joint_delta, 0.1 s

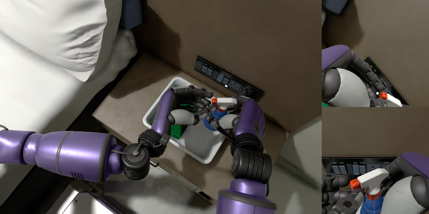R joints 26 13 -23 86 19 -49 49, 888 -153 132, 16 55 -82, 96 -27 0, 63, tips 26 38 217, 37 126 220, 7 129 219, -22 123 213, -48 127 191. L joints 35 6 -67 82 -43 -62 168, 851 -103 223, 72 -63 -28, -62 -77 12, 15, tips 27 -59 218, 36 -107 221, 7 -94 216, -21 -97 213, -48 -101 191. Torso joints 351. Camera 475 -160 1014, 31 22 -92, 56 -83 0

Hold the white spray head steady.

R501500500499501500500520t500489500i500511500m500507500r500514500l500512500 L500500500500501500499535t499518500i500485499m500473503r500474500l500479500
